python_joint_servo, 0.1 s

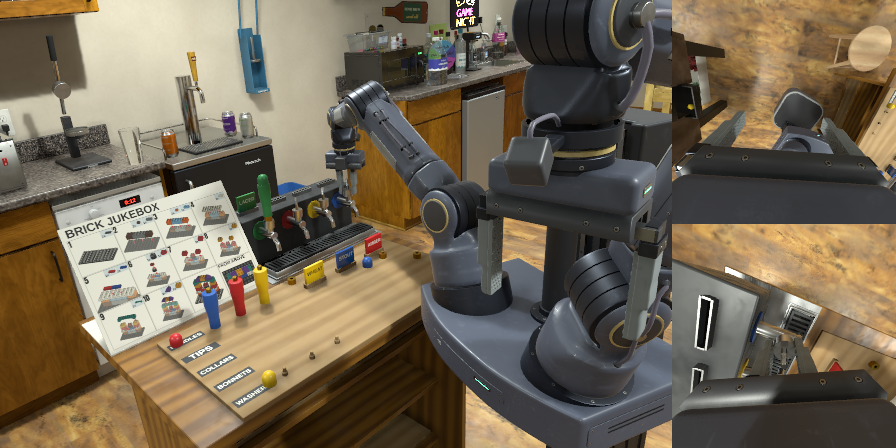R joints 74 37 -32 52 21 75 33, 69 -779 147, -1 0 -100, -74 67 0, 29. L joints -18 -5 -21 79 -22 104 17, 330 369 429, 0 0 -100, 42 -91 0, 110. Torso joints 514. Base. Camera 630 677 674, -31 -87 -38, -93 36 -8
right.servo_j([1.293, 0.651, -0.555, 0.900, 0.373, 1.310, 0.582])
right.gripper.move(0.029)
left.servo_j([-0.318, -0.091, -0.367, 1.379, -0.391, 1.814, 0.289])
left.gripper.move(0.110)
torso.move(0.514)
base.move(0.000, 0.000, 0.000)

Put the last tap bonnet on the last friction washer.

right.servo_j([1.256, 0.662, -0.637, 0.910, 0.441, 1.319, 1.056])
right.gripper.move(0.018)
